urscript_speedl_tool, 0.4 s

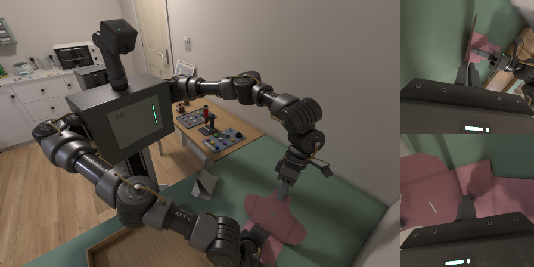R 197 655 283, 53 66 53, -47 75 -47, 0. L 256 523 352, -22 93 -30, -62 -37 -69, 7. Base. Camera 671, -1 60 80, 100 2 0

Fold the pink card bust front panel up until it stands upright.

speedl(in_tool([0.000, 0.000, -0.009, 0.00, 0.00, 0.00]), a=5) # right
rq_move(255) # right
speedl(in_tool([0.000, 0.000, 0.000, 0.00, 0.00, 0.00]), a=5) # left
rq_move(254) # left
set_base([0.000, 0.000, 0.000])
